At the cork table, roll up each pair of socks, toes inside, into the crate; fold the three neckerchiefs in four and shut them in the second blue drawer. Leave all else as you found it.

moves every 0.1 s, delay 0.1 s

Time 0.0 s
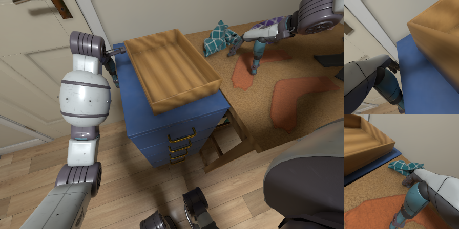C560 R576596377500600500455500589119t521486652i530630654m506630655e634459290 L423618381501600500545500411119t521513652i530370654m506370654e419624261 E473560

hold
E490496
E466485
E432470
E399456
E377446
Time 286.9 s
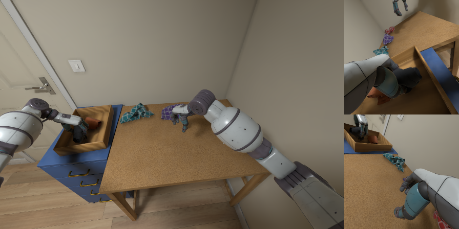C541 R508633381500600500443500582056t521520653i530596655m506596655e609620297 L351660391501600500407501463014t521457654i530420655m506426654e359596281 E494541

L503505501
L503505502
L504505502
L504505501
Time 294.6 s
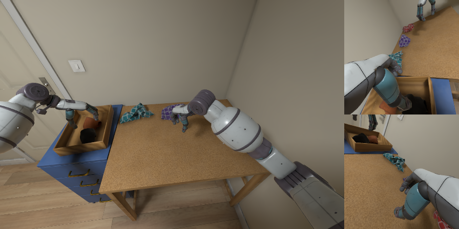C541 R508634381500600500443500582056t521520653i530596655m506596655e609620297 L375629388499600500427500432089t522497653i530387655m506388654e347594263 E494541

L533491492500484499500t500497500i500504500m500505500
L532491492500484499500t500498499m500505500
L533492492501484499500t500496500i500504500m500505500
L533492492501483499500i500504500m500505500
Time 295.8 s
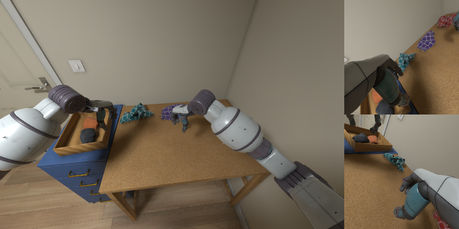C541 R508633381500600500443500582056t521520653i530596655m506596655e609620297 L415621378500600500487500401063t522485653i530400655m506403655e349600260 E494541

Li500502500m500502500
Lt500492499i500505499m500503499
Lt499499500i500501500m500499500
L500500502t499500500m500499500
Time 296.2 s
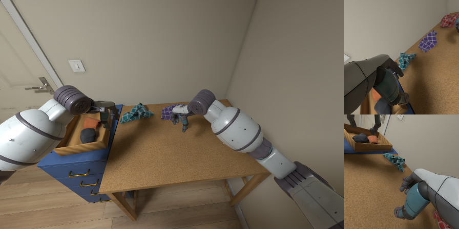C541 R508633381500600500443500582056t521520653i530596655m506596655e609620297 L418621377500600500491500400055t522480653i530404655m506405654e350601261 E494541

L502501511501499500500t500502500
L505501523502498500500t500499500i500501500m500502500
L508502535504497500500t500497500i500503500m500501500
L509503543505496500500t500499500i500502500
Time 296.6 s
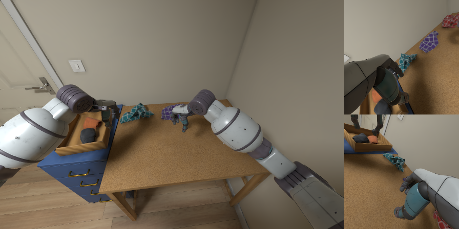C541 R508633381500600500443500582056t521520653i530596655m506596655e609620297 L419621381500600502492502400055t521480653i530405655m506404654e353603265 E494541

L509504545506496500500t500498500m500501500
L509505545506496501500t500494499i500504499m500503499e522506527
L508506544506496501500t500498500i500502500m500503500
L508507544506496500500t500497500i500503500m500501500
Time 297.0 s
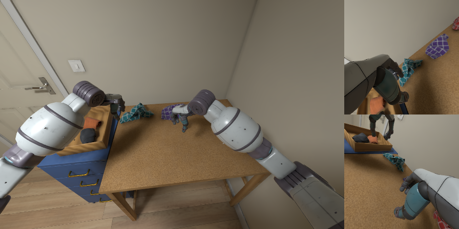C541 R508633381500600500443500582056t521520653i530596655m506596655e609620297 L422622399500600508497508400049t521477653i530407655m506406654e362606275 E494541

L508509543506496500500t500492499i500506499m500503500
L507509543506496500500t500498500i500502500m500502500
L507510542506496501500t500501500m500500501
L507511542507496501500t500498500i500502500m500501500
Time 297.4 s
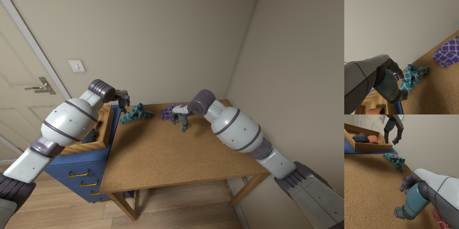C541 R508633381501600500443500582056t521520653i530596655m506596655e609620297 L426626417500599515503515401038t522470652i530413654m506409654e372608286 E494541

L507512541507496501500t500500501i500501500m500502500
L506511541506496500500t500499500m500501500e524501520
L505513540506497500500t500492499i500505499m500504499e524499519
L504515540506498500500t500498500i500502500m500502500e524499518
